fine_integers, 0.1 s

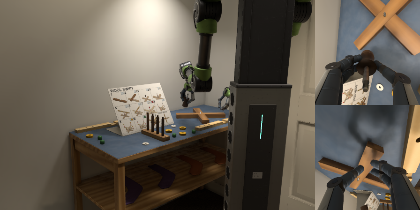R 642 -7 876, -2 42 -91, -87 -46 -19, 15, tips 0 -17 145, 12 15 147, -12 15 147. L 520 265 951, 42 15 -90, -64 -65 -41, 23, tips 0 20 145, 12 -20 146, -12 -19 147. Base. Camera -1453 491 1351, 98 -1 -21, -1 -100 0
64209,-686,87615,-23901,13790,3256,1508,0,-1675,14543,1152,1540,14664,-1152,1545,14657,52003,26473,95092,-25586,11097,-4825,2304,0,2046,14499,1152,-2008,14636,-1151,-1928,14650,0,0,0

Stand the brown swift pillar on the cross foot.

64196,-717,87601,-23905,13789,3265,1522,0,-1676,14602,1151,1577,14676,-1152,1557,14682,56762,20029,94332,-28703,6497,-3155,851,0,1027,14170,1151,-1134,14358,-1152,-1215,14393,5,0,-3
